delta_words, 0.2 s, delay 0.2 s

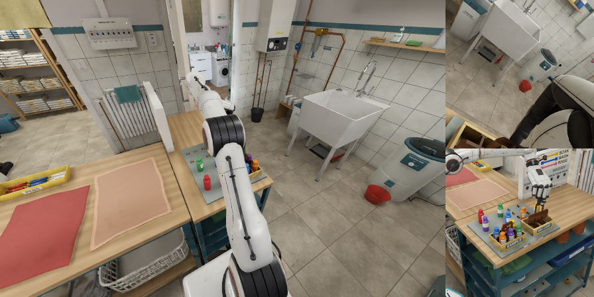R 15 494 787, 10 99 -6, 93 -7 36, 0, tips 21 52 176, 24 73 178, 9 64 89, -15 61 80, -31 59 73. Base. Camera 670, 0 65 76, 100 0 0

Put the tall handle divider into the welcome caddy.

R down 6 tipaway 1 open 1t501513496i503486494m500500500r500500500l501500500 B500500500
